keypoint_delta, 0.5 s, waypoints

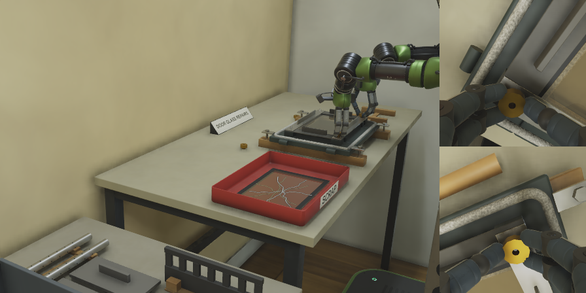R 556 485 1864, 1 100 -1, 67 -2 -74, 14, tips 0 -15 144, 12 16 146, -12 16 146. L 408 486 1608, 0 100 -2, 5 2 100, 13, tips 0 17 143, 12 -14 145, -12 -12 145. Base. Camera 578, 1 32 95, 100 -2 0

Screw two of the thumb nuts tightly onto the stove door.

R502484497484499516510500490t500489501i500511500m500510500 L501499497513500484486501524t500473485i500523488m500523488 B500500500
